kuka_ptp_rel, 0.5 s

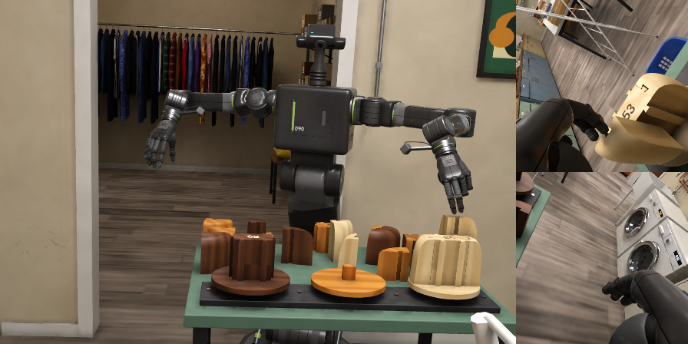R joints 32 87 -28 115 72 -62 30, 424 -419 262, 0 0 -100, 100 1 0, 96, tips 15 -12 123, 21 106 124, 4 106 125, -13 107 122, -28 104 102. L joints 89 68 -89 85 57 -64 26, 543 515 253, -5 32 -95, -99 -14 0, 58, tips 15 -10 124, 24 -84 125, 6 -84 125, -10 -40 66, -22 -39 60. Torso joints 386. Base. Camera 2156 433 623, -94 -28 -20, -30 95 5

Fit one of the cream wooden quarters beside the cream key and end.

L: PTP_REL {A1 -1.01, A2 0.03, A3 -0.18, A4 -0.04, A5 -0.55, A6 1.00, A7 0.64}
